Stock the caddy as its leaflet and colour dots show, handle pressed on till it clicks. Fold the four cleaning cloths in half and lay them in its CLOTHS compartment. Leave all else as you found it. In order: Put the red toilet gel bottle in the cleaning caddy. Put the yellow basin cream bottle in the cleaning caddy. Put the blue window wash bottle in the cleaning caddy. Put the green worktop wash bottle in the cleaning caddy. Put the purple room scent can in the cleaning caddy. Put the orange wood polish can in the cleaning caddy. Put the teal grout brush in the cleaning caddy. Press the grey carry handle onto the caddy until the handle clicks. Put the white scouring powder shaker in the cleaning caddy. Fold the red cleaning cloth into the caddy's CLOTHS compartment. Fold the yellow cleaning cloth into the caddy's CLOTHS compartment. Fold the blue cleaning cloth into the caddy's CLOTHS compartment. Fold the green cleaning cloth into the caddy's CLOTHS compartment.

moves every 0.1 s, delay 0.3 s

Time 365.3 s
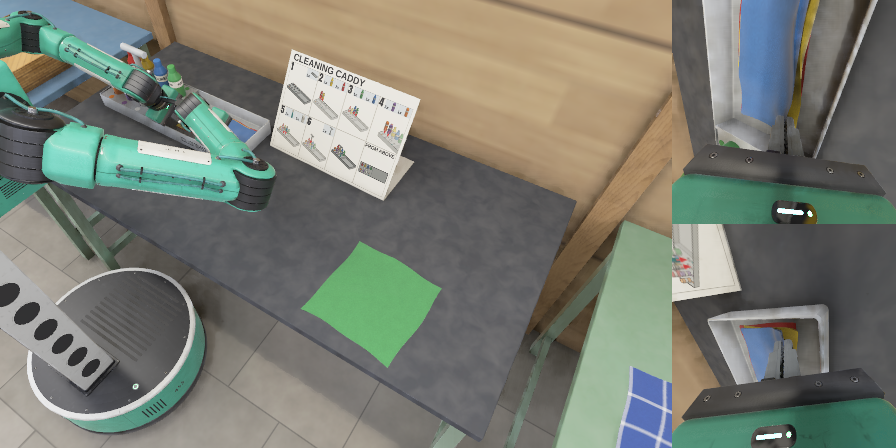C552 R419746519525589538452546425002e452684419 L376746547524589538452545425002e280679564

R499499500500500500519 L499499500500500500519
hold
hold
R499498499
hold
hold
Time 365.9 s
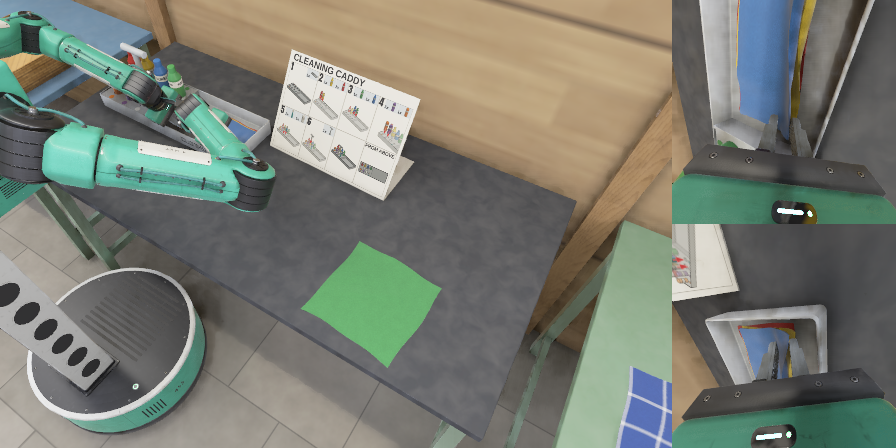C552 R419746519525589538452545425021e452685419 L376746547524589538452545425021e280680564

hold
hold
R498496498 L498495497
R497491495 L497491495
R494484492 L494484492
R493479489 L493479489
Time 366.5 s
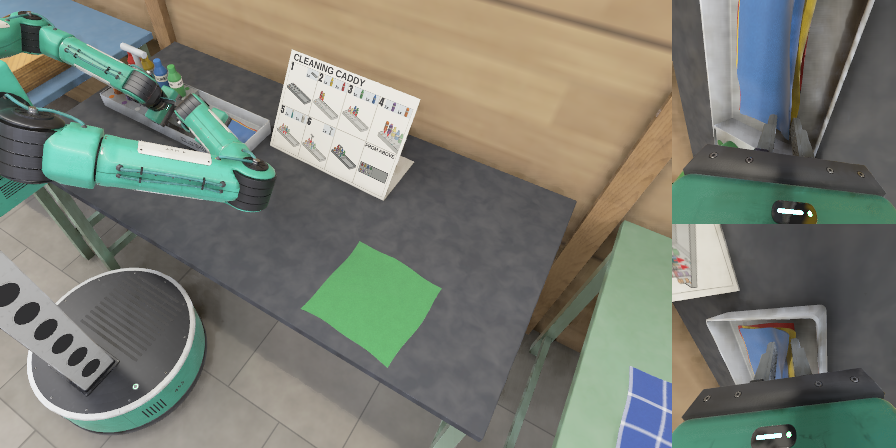C552 R419746519525589538452545425021e452685419 L376746547524589538452545425021e280680564

R494475487498500501500 L494475488498500501500
R495472487496500503500 L495472488496500502500e503485504
R497472489495500503500 L497472488495500503500
R498474488494500503500 L498474488495500504500
R498477486493500504500 L498477485494500504500
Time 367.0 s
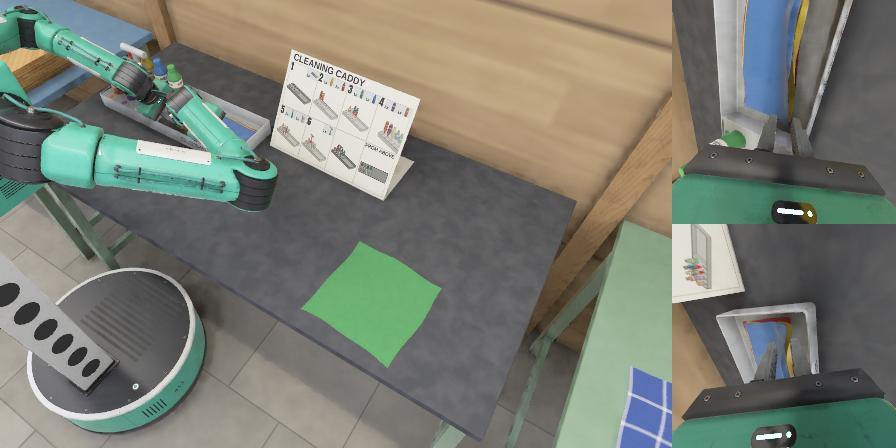C552 R416736514524590537451543424021e453681417 L373735541524590536451543424021e279676565

R499481484492500505500 L499481484493500504500
R500486481492500505500 L499487481492500505500
R500490479492500505500 L500491479492500505500
R500493479491500505500 L501493478491500505500
R500494479491501505500 L500494478491500505500
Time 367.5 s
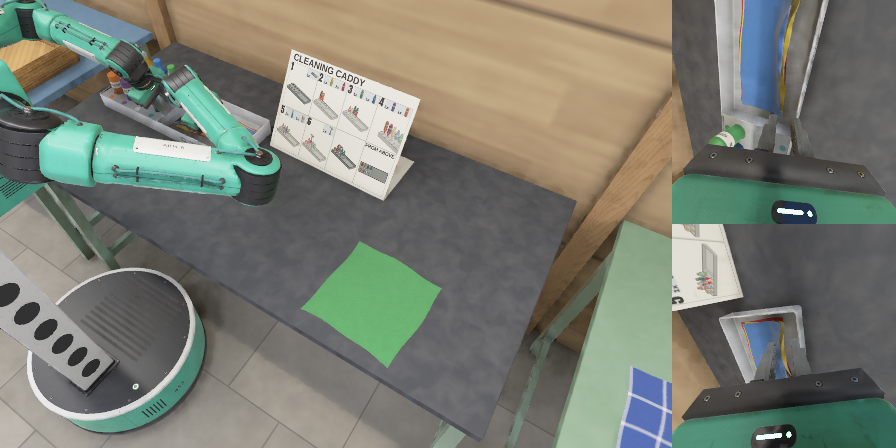C552 R415724506516595525449530420021e456674415 L373723534517595526448530420021e283670566

R500493479492500505500 L500494478492500505500
R500493478492500505500 L500493479492500505500
R500494479492500504500 L500493480492500505500
R500494482493500504500 L499495483493500504500
R499495488494500503500 L499496487495500503500
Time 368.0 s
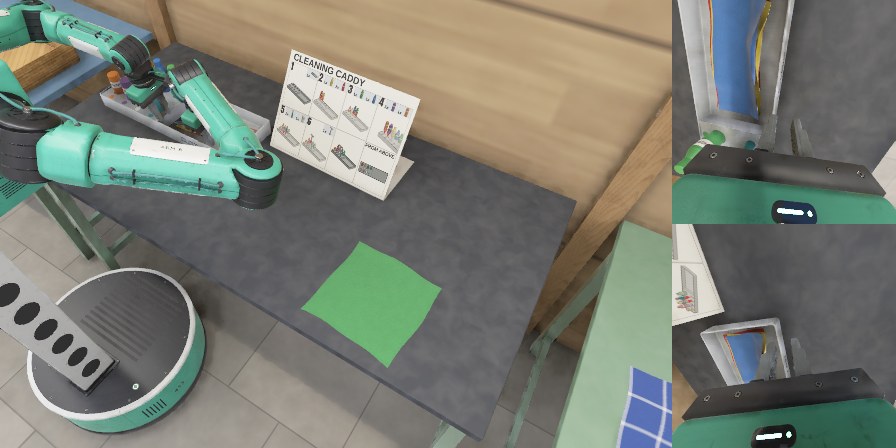C552 R416720494506599510446512416021e458670409 L373720522506599510446512417021e289671563

R499497493496500502500 L499497492497500502500
R499498496 L499498496
hold
hold
hold
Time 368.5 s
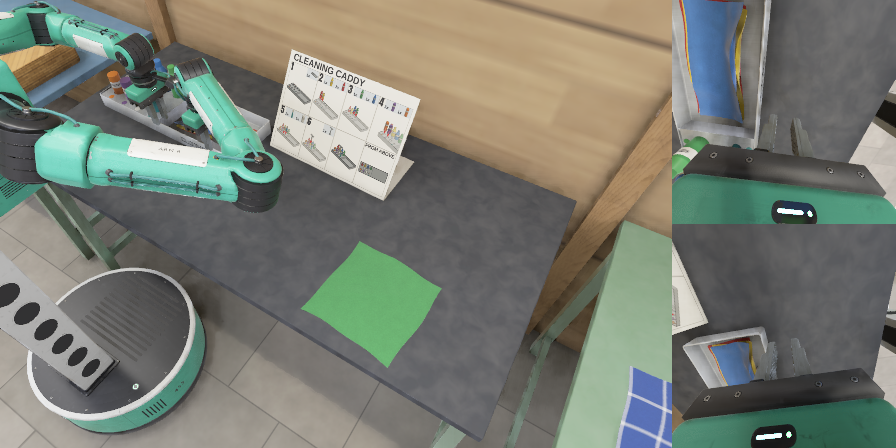C552 R416718487500600500446500416021e458667405 L373718515500600500446500416021e294672561

hold
B500497500
B500491500
B500484500
B500477500
B500470500
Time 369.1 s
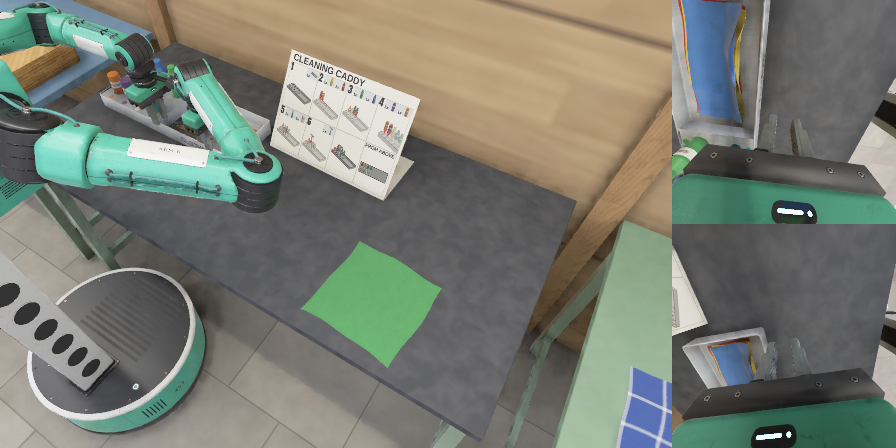C552 R416718487500600500446500416021e459667405 L373718514500600500445500416021e294672561

B500464500
B500459500
B500454500
B500448500
B500444500
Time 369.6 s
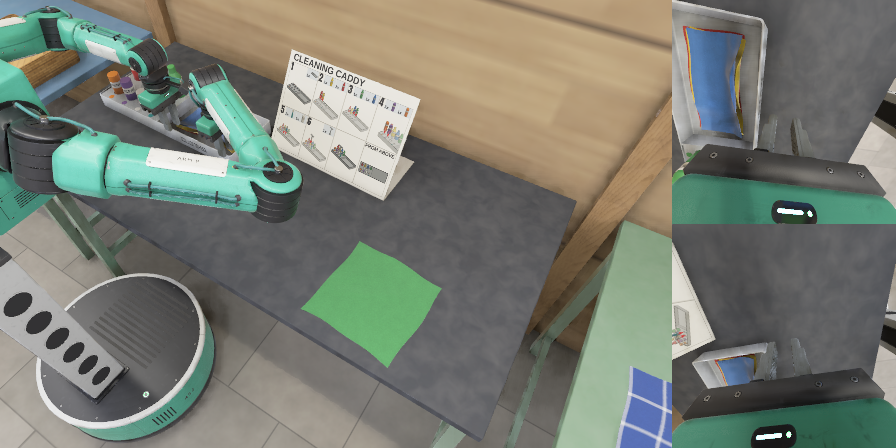C552 R428718479500600500446500416021e470667397 L385718507500600500445501416021e306672554

B500440500
B500437500
B500434500
B500431500
B500430500
